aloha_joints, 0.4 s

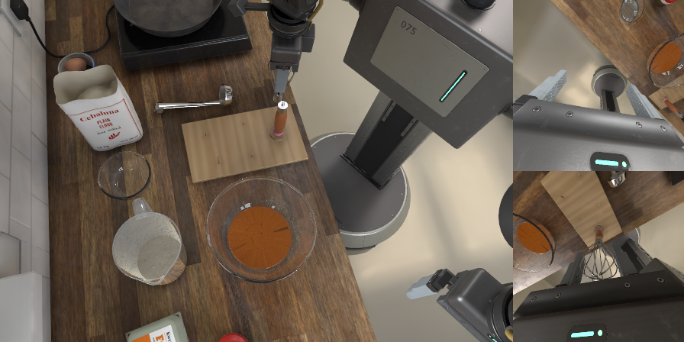R joints 150 24 -113 118 -67 49 -128, 398 -164 236, 0 0 -100, -75 -66 0, 52. L joints 145 12 -147 67 -84 62 120, 559 298 292, 0 0 -100, 0 -100 0, 110. Torso joints 654. Base. Camera 765 116 800, -31 -27 -91, -72 70 4
[2.529, 0.211, -2.558, 1.178, -1.462, 1.090, 2.097, 1.00, 2.611, 0.413, -1.970, 2.056, -1.161, 0.857, -2.236, 0.47, 0.654, 0.000, 0.000, 0.000]

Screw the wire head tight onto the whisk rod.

[2.529, 0.212, -2.558, 1.178, -1.462, 1.090, 2.098, 1.00, 2.610, 0.408, -1.956, 2.064, -1.156, 0.859, -2.215, 0.38, 0.654, 0.000, 0.000, 0.000]
